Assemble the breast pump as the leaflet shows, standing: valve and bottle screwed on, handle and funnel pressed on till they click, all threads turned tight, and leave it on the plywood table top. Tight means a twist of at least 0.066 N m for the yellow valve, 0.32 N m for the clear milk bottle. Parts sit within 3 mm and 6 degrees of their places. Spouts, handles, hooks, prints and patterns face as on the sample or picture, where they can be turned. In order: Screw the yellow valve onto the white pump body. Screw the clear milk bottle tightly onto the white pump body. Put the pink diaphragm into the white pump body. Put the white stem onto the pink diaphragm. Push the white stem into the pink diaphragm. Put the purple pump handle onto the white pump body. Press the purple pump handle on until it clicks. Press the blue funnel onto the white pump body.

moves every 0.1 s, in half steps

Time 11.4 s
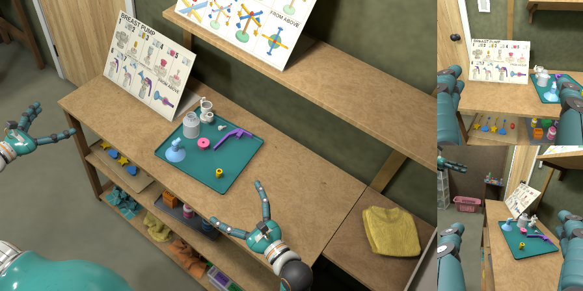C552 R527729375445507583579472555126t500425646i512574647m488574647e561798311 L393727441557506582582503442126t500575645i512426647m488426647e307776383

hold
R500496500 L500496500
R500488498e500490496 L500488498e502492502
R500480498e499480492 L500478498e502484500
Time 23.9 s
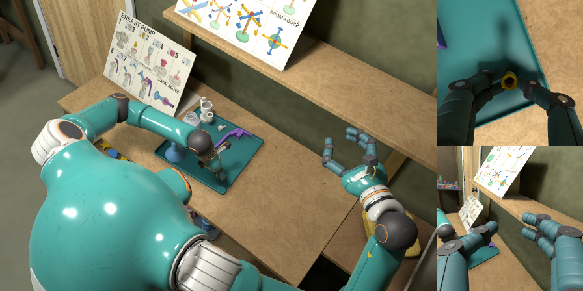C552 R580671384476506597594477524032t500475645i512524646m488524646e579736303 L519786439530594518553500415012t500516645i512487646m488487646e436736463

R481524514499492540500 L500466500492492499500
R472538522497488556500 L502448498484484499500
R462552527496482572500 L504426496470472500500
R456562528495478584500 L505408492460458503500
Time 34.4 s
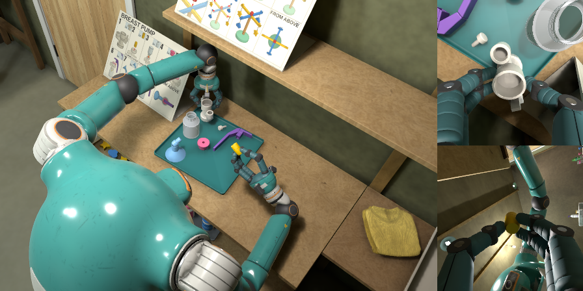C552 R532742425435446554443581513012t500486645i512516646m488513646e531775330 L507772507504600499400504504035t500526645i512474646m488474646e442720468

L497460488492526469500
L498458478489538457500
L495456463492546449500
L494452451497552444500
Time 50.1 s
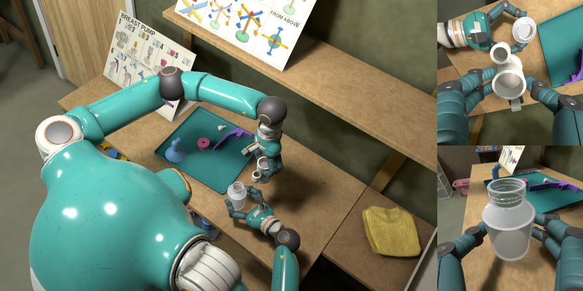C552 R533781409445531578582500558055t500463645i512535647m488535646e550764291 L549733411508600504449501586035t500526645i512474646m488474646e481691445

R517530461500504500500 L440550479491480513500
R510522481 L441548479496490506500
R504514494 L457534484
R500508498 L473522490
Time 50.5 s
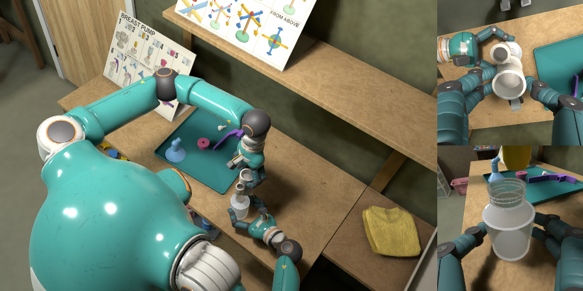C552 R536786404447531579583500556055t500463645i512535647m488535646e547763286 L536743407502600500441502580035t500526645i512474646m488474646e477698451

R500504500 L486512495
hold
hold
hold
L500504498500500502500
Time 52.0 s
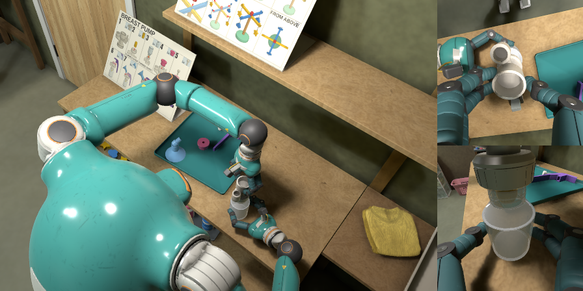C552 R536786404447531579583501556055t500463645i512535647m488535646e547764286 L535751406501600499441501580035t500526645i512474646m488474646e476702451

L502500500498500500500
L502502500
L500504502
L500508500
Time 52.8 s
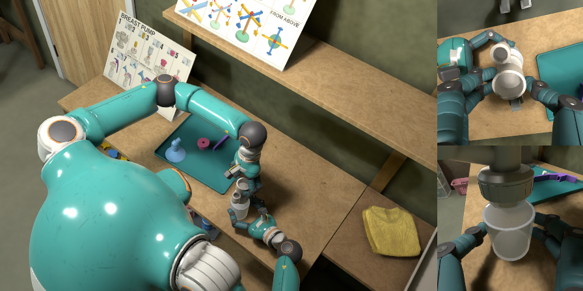C552 R536786404447531579583501556055t500463645i512535647m488535646e547764286 L535754406500600499441501580035t500526645i512474646m488474646e476704451

hold
hold
L502502500500524502500
L502502500498550502500
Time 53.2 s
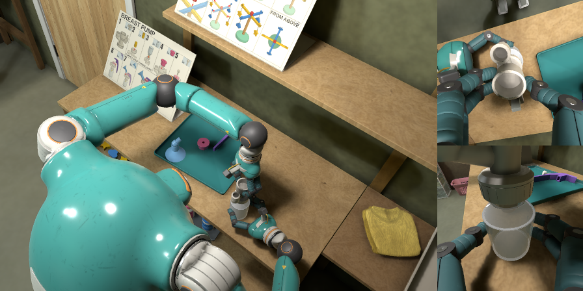C552 R536786404447531579583501556055t500463645i512536647m488535646e547764286 L536754406500600498451501587035t500526645i512474646m488474646e476704451

L502502500498578500500
L500504500500600498500
L500504498500612498500
L502502498498614500500
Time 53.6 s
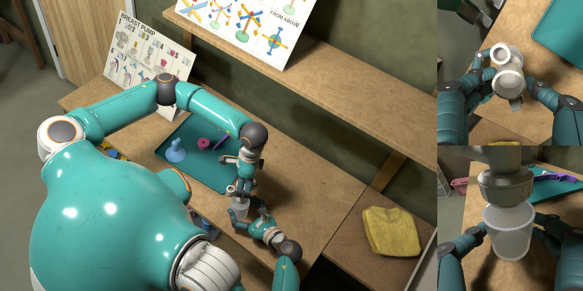C552 R536786404447531579583501556055t500463645i512535647m488535646e547764286 L536754406500600499512501599035t500526645i512474646m488474646e476702451

L502502500498614500500
L500504498500612500500
L500504498500612500500
L500502498500614500500
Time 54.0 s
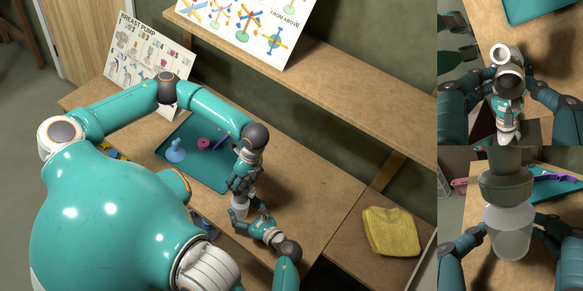C552 R536786404447531579583501556055t500463645i512535647m488535646e547764286 L536754406499600500582501557035t500526645i512474646m488474646e477700450

L500502498498612500500
L500504498498614500500
L498504498500612500500
L498502498500612500500
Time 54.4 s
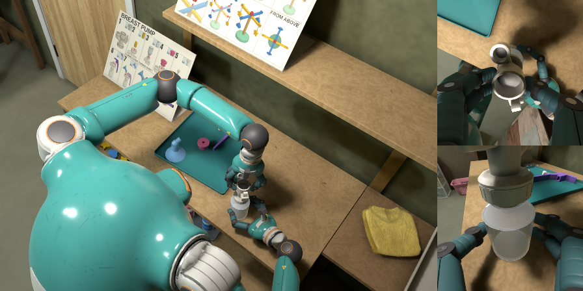C552 R536786404447531579583501556055t500463645i512535647m488535646e547764286 L536754405500600501594501467035t500526645i512474646m488474646e477699450

L498502498500612500500
L498504498500612500500
L498504500500612500500
L498502500498612500500
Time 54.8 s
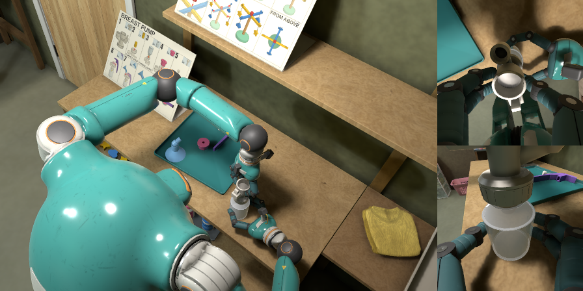C552 R536786404447531579583500556055t500463645i512535647m488535646e547764286 L536754405501600501538501407035t500526645i512474646m488474646e477698450

L498502500498614500500
L498504500500614500500
L498504500500612500500
L498502502500612500500
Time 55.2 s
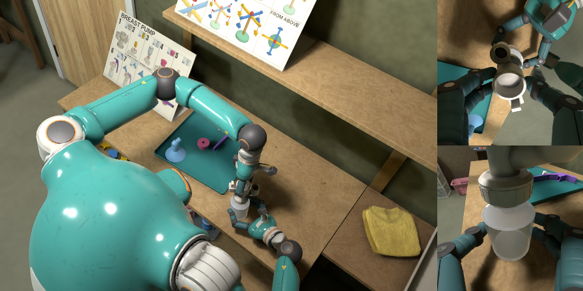C552 R536786404447531579583501556055t500463645i512535647m488535646e547764286 L536754405501600500456501410035t500526645i512474646m488474646e476697451

L498502502500612500500
L498504502500612500500
L500504502498612500500
Rt500521496i500483497m500483497 L500502502498612500500
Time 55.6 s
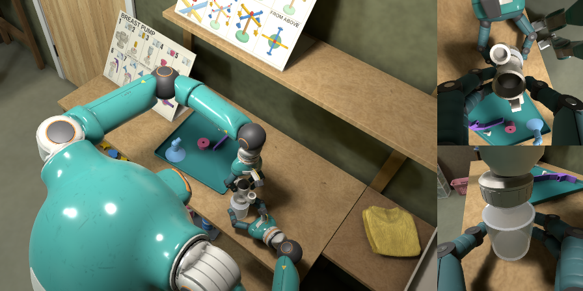C552 R536786404447531579583501556055t500463645i512535647m488535646e547764286 L535754405501600499404501474035t500526645i512474646m488474646e476697452

Rt500507499i500494499m500494499 L500502502500612500500
Rt500499500i500501500m500501500 L500504502500608500500
Rt500498500i500502500m500502500 L500504502500588500500
Rt500497500i500503500m500503500 L500502502500560500500
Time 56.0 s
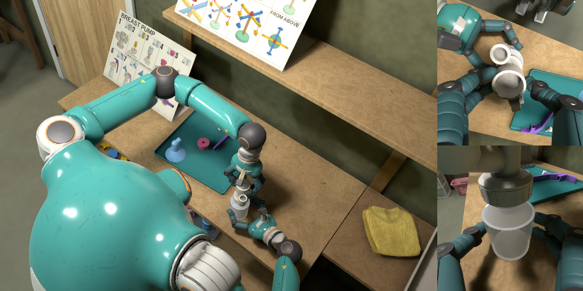C552 R536786404447531579583501556060t500460645i512537647m488537646e547764286 L535755405501600499410501543035t500526645i512474646m488474646e476696452

Rt500497500i500504500m500504500 L500498500500512500500
Rt500495500i500506500m500506500 L500496500500464500500
Rt500497500i500504500 L500496500500424500500
L500496500500398500500e500506498
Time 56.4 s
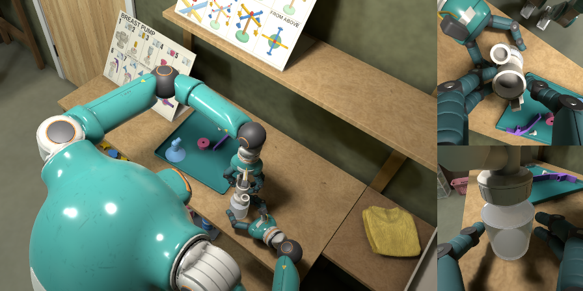C552 R536786404447531579583500556069t500456645i512542647m488542646e547764286 L535754406501600499400501510035t500526645i512474646m488474646e476696452

L500498498500390500500
L500500498500390502500
L500500498500388502500
L500500498502388500500
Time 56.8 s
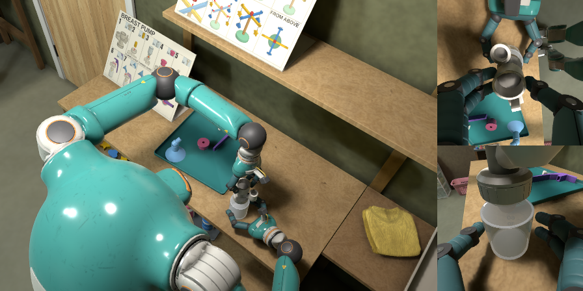C552 R536786404447531579583500556070t500456645i512542647m488543646e547763286 L535754405501600499426500432035t500526645i512474646m488474646e476697451

L500500498502388500500
L502500500500388500500
L502500500500388500500
L502500500500388500500
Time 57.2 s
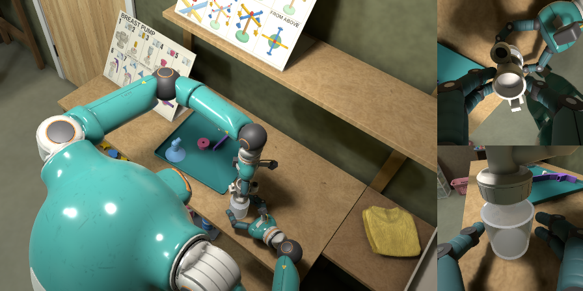C552 R536786404447531579583500556070t500456645i512542647m488543646e547763286 L536754405501600500502500400035t500526645i512474646m488474646e476697451

L502500500500388500500
L500500500502388500500
L500500500502388502500
L502500500500388502500e502510496
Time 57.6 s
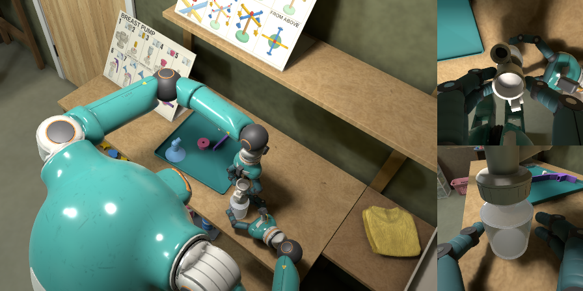C552 R536786404447531579583500556070t500456645i512542647m488543646e547763286 L536754405500600501568501427035t500526645i512474646m488474646e477697450

L502500500500388500500
L500500502500386500500
L500500502502386500500
L500500502502388500500
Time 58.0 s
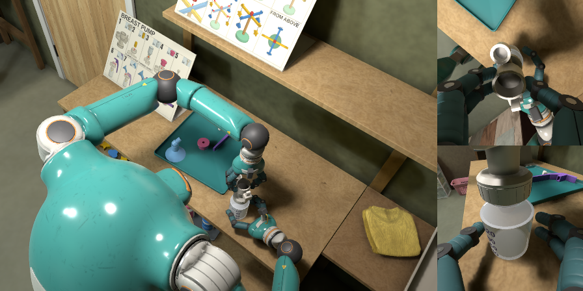C552 R536786404447531579583500556070t500456645i512542647m488543646e547763286 L536754405499600500599501514035t500526645i512474646m488474646e477699450

L500500500500388500500
L500500502500388502500
L500500502500388502500
L500498500500388500500
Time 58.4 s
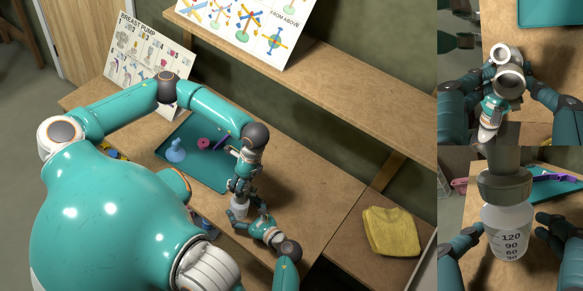C552 R536786404447531579583500556070t500456645i512542647m488543646e547763286 L536754406499600499555502583035t500526645i512474646m488474646e477700450

L498498500502388500500
Rt500505500i500496500m500496500 L498500500502388500500e498514502
Ri500495500m500495500 L498502500500388500500
Rt500505500i500495500m500495500 L498504500500392500500
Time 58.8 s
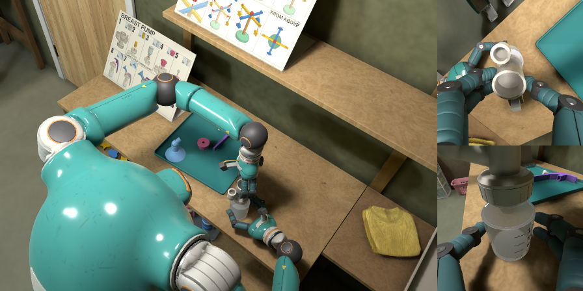C552 R536786404447531579583501556063t500460645i512539647m488540646e547764286 L536754406500600498475502597035t500526645i512474646m488474646e476702451

Rt500505500i500495500m500495500 L500504500500412500500
Rt500505500i500495500m500495500 L500506500500436502500
Rt500499500i500495500m500499500 L500504500500466502500
Rt500509499i500493499m500493499 L500504500500488500500
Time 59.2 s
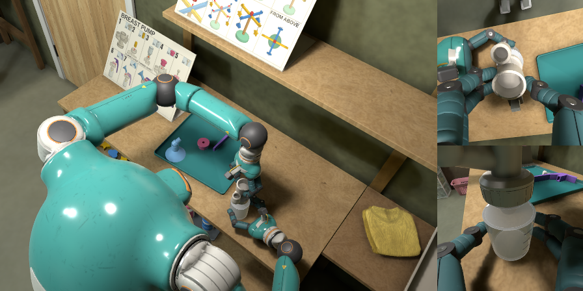C552 R536786404447531579583500556059t500461645i512537647m488538647e547763286 L536755406500600498439501579035t500526645i512474646m488474646e476703451

Rt500520496i500486498m500485498
Rt500528493i500480496m500479496
L500504500500504500500
Rt500528492i500478495m500478495 L500504500500524500500
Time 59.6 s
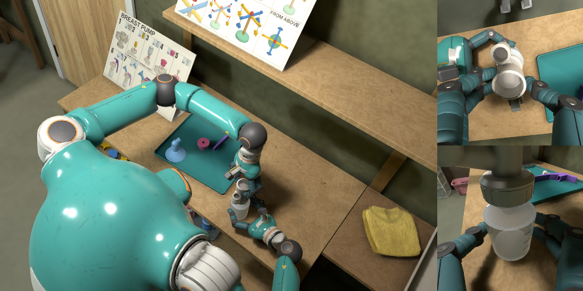C552 R536786404447531578583500556056t500464645i512536647m488537646e547764286 L536755406500600499441501581035t500526645i512474646m488474646e476703451

L500504500498550500500t500478493i500520493
L500504500498580500500
L500504500500602500500
L500504500500612500500
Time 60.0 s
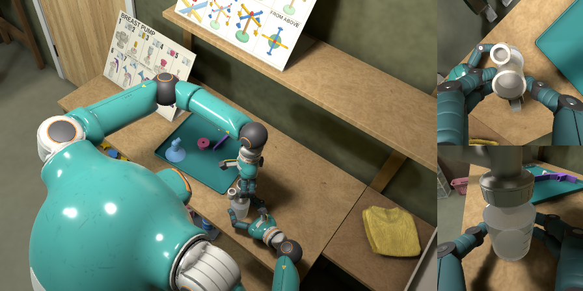C552 R536786404447531579583500556056t500464645i512536647m488536646e547764286 L536755406500600499499501600035t500527645i512475646m488475646e476702451

L500504500498614500500
L500504500498616500500
L500504500500614500500
R500500500 L500504498500614500500
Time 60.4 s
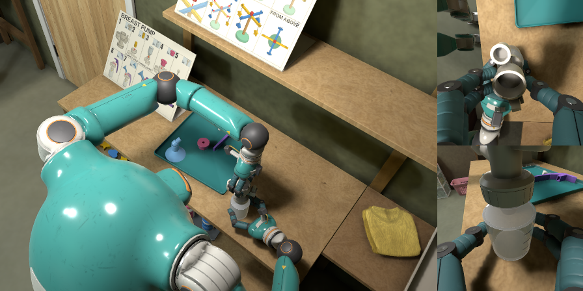C552 R536786404447531579583500556056t500463645i512536647m488536646e547764286 L536755406499600499573501568035t500527645i512475646m488475646e477700451

L500504498500614502500
L500504500500616502500
L500504500498616502500
L498504500498616500500
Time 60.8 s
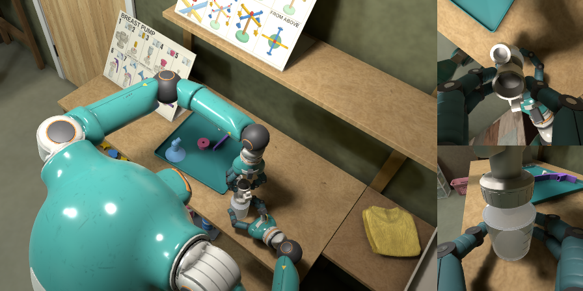C552 R536786404447531579583500556056t500464645i512536647m488536646e547764286 L536755406499600500599501490035t500527645i512475646m488475646e477699450

L498504500498614500500
L498504500500614500500
L500504500500614500500
L498504500500616502500
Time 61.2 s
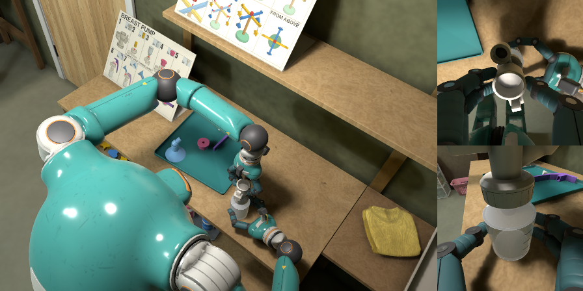C552 R536786404447531579583500556056t500464645i512536647m488536646e547764286 L536755405500600501559500419035t500527645i512475646m488475646e477698450

L498504500500614502500
L498504500500614500500
L498504500500616500500
L498504500500616500500
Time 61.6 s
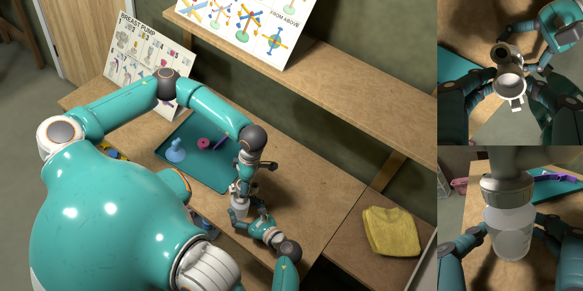C552 R536786404447531579583500556056t500463645i512536647m488536646e547764286 L536755405501600501478501402035t500527645i512475646m488475646e477697451

L498504500500614500500
L498504502498614500500
L498504502498614500500
L498504500500616500500
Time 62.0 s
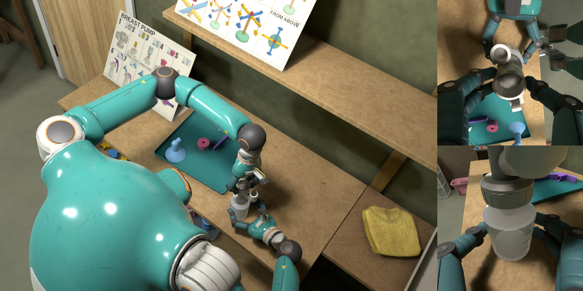C552 R536786404447531579583500556056t500463645i512536647m488536646e547764286 L536755405501600499413501451035t500527645i512475646m488475646e476697451

Rt500521495i500483497m500483497 L500504500500616500500
Rt500507499i500494499m500494499 L500504500500614500500
Rt500499500i500501500m500501500 L500504502498612500500
Rt500498500i500502500m500502500 L500504502498592500500
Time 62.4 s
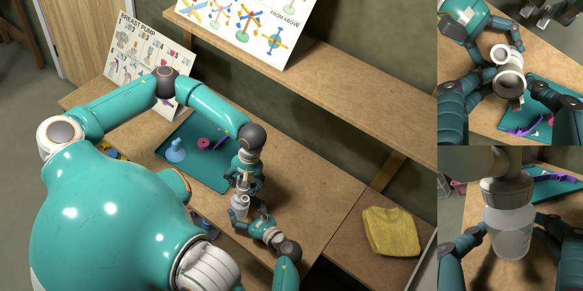C552 R536786404447531579583500556059t500461645i512537647m488538646e547764286 L536755405501600498405501530035t500527645i512475646m488475646e476696452

Rt500497500i500503500m500503500 L500504502500562500500
Rt500497500i500504500m500504500 L500500500500514500500
Rt500495500i500505500m500505500 L500496500500466500500
L500494500500426500500
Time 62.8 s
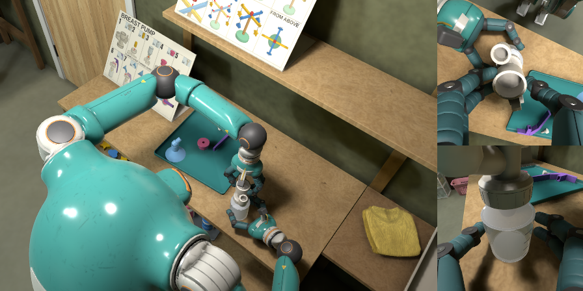C552 R536786404447531579583500556067t500457645i512541647m488542646e547764286 L536755405501600498404501527035t500527645i512475646m488475646e476696452

Rm500502500 L500496500502400500500
Rt500499500 L500500498502390500500
L500500498500390500500e500508498
L500500500500388500500
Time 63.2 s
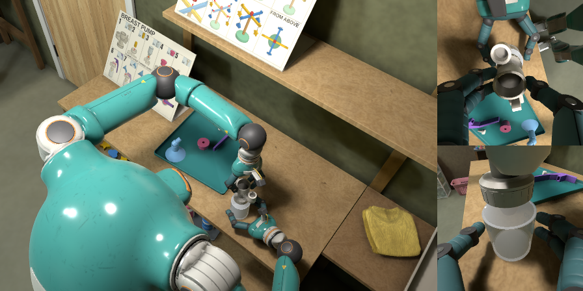C552 R536786404447531579583500556070t500456645i512543647m488543646e547763286 L536754405501600500415501448035t500527645i512475646m488475646e476696451

L500500500500388500500
L502500498502388500500
L502500498502388500500
L502500500500388500500
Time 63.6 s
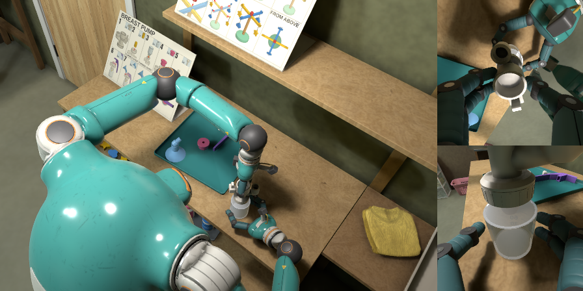C552 R536786404447531579583500556070t500456645i512543647m488543646e547763286 L536755405501600501472501404035t500527645i512475646m488475646e477697451

L500500500500388500500
L500498500500388500500
L502498500502390500500
L502500502502388500500
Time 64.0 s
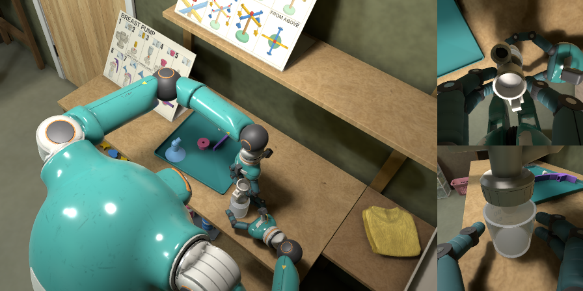C552 R536786404447531579583500556070t500456645i512543647m488543646e547763286 L536754405500600501561501421035t500527645i512475646m488475646e477697450

L500500502500388500500
L500500502500388500500t500477492i500518494
L500500502500388502500
L500500500500388502500e500510500
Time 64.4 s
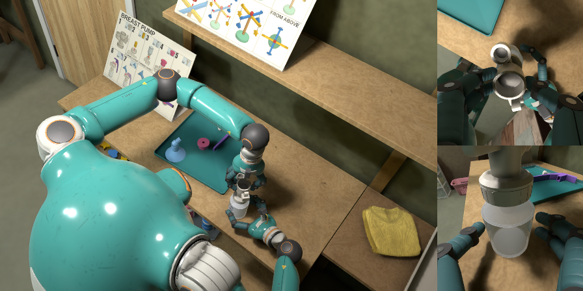C552 R536786404447531579583500556070t500456645i512543647m488543646e547763286 L536754406499600500600501494035t500527645i512475646m488475646e477697450

L500500500502388500500
L498500500502388500500
L498498500502388500500
L500500502500388500500
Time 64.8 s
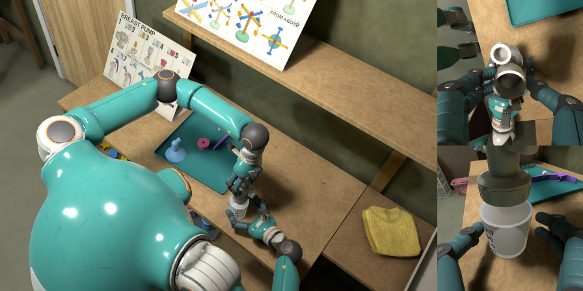C552 R536786404447531579583500556070t500456645i512543647m488543646e547763286 L536754406499600500571501570035t500527645i512475646m488475646e477699450

L500500500500390500500
L500500500500388500500
Rt500504500i500496500m500496500 L498500500500388500500
Rt500505500i500495500m500495500 L498502500500388502500
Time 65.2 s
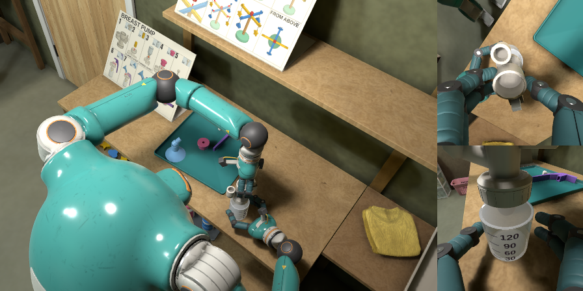C552 R536786404447531579583500556067t500457645i512541647m488541646e547763286 L536755406500600498495502600035t500527645i512475646m488475646e476700451

Rt500505500i500495500m500495500 L498504500500392502500
Rt500505500i500495500m500495500 L500504498502412500500e500514500
Rt500505500i500495500m500495500 L500504498502436500500
Rt500505500i500495500m500500501 L498504500500466500500
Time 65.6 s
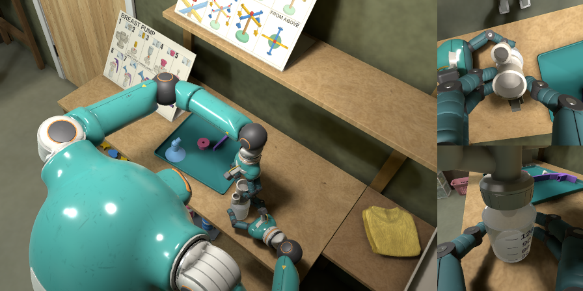C552 R536786404447531579583500556059t500462646i512537647m488538646e547764286 L536755405500600498441501580035t500527645i512475646m488475646e476702451

Rt500505500m500496500
Rt500515497i500489498m500488498 L500504502
Rt500525494i500481496m500479496 L500504500500500502500
Rt500526492i500479495m500479495
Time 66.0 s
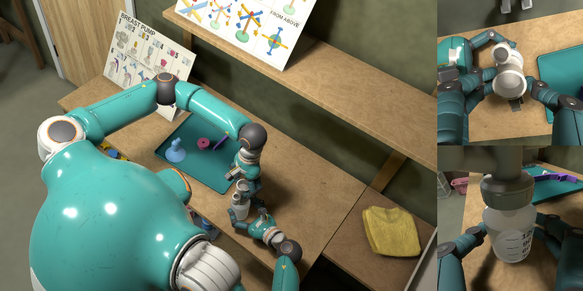C552 R535786404447531578583500556056t500464645i512536647m488537647e547764286 L536755405500600498439501579035t500527645i512475646m488475646e476702451

Rt500527492i500478495m500477495
Rt500527492i500478495 L500504502500504500500
L500504502500518500500
L500504502500536500500
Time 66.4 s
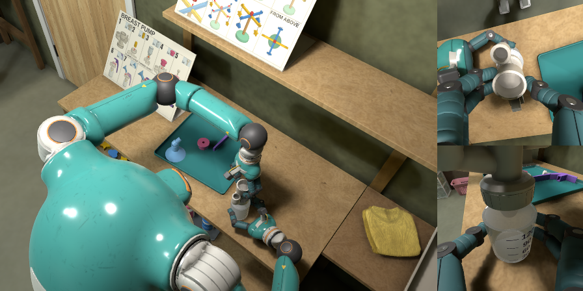C552 R535786404447531579583500556055t500464645i512536647m488537646e547764286 L536755405500600498446502584035t500527645i512475646m488475646e476702451

L500504502500558500500
L500504502500576500500
L500504502500584500500
L500504502500584500500
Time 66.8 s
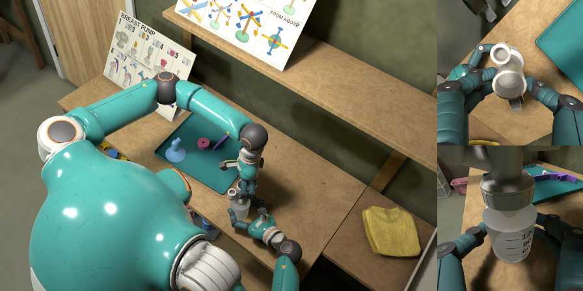C552 R535786404447531579583501556055t500464645i512536647m488537646e547764286 L536755406500600499498501600035t500527645i512475646m488475646e476701451

L500504502498584500500
L502504500498584502500
L502504500500578502500
L500504500500568500500
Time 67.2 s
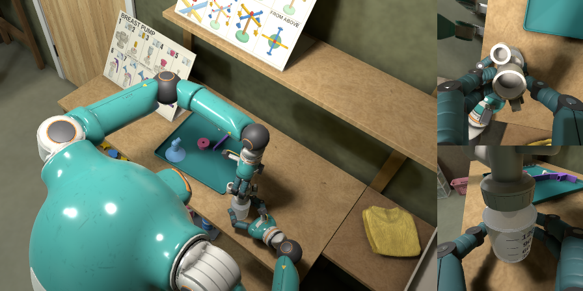C552 R536786404447531579583501556055t500464645i512536647m488537646e547764286 L536755405499600499553501585035t500527645i512475646m488475646e477700450

L500504500500564500500
L500504500500564500500
L500504500500564500500
L500504500500564500500
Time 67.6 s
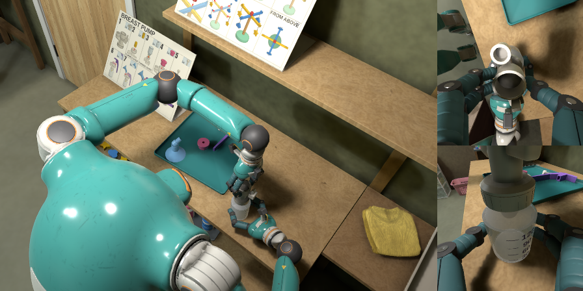C552 R536786404447531579583501556055t500464645i512536647m488537646e547764286 L536755405499600500585501553035t500527645i512475646m488475646e477699450

L500504500498564502500
L500504500498564502500
L500504500500564500500
L498504500500566500500
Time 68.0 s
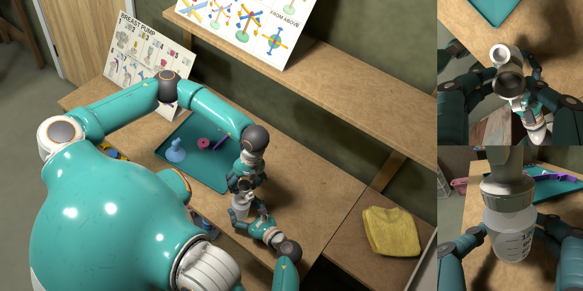C552 R536786404447531579583501556055t500464645i512536647m488537646e547764286 L537755405500600500600500509035t500527645i512475646m488475646e477699450

L498504500500566502500
L498504500500562502500
R500500500500500500500 L500500500500498500500
hold
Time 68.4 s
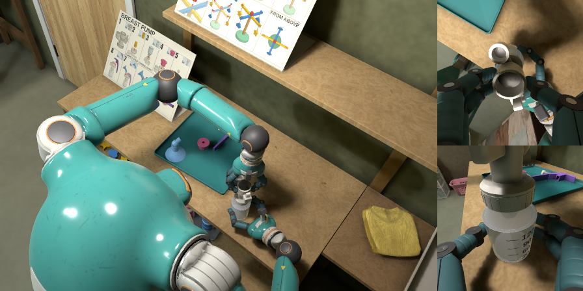C552 R535786404448531579583501555055t500464645i512536647m488537646e547764286 L537755405500600500600500492035t500527645i512475646m488475646e478698450

hold
hold
hold
L500500500500506500500
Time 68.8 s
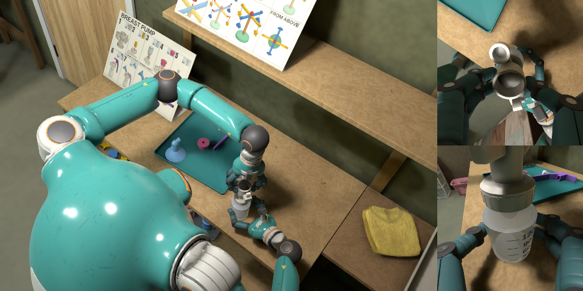C552 R536786404447531579583501556055t500464645i512536647m488537646e547764286 L537755405500600500600500492035t500527645i512475646m488475646e477698450

L500500500500514500500
L500500500500522500500
L500500500500528500500
L500500500500526500500
